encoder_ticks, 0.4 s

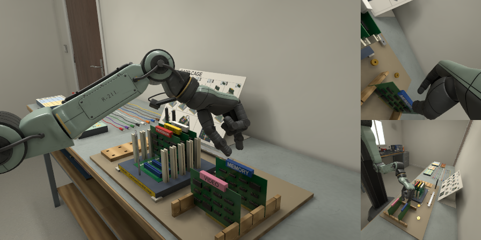R joints 5 8 106 -19 -67 -20, 647 -127 175, 11 -52 -85, 99 9 8, 9, tips 20 36 149, 21 76 150, 8 52 90, -13 49 79. Torso joints 785. Base. Camera 236 -585 447, 48 82 -32, 86 -51 -4
2103,2141,3259,1831,1284,1822,9,20,36,149,21,76,150,8,52,90,-13,49,79,785,0,0,2048

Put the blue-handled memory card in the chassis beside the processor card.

2113,2126,3182,1795,1387,1845,10,20,36,149,21,76,150,8,52,89,-13,49,79,785,0,0,2048
